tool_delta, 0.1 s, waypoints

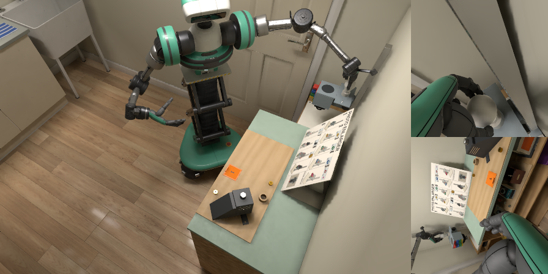R -179 961 867, 86 -16 49, 46 65 -60, 96, tips 15 -12 123, 21 106 124, 4 106 125, -13 107 122, -28 104 102. L 755 1051 1101, 11 99 -6, -54 1 -84, 54, tips 15 -16 124, 24 -85 125, 6 -85 125, -10 -40 66, -22 -39 60. Base. Camera 2064, -3 81 59, 100 4 0

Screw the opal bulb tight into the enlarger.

R500500500499500500500t500500500i500500500 L500500500500500502481t500486498i499507500m500507499r500500497l501500497 B500500500
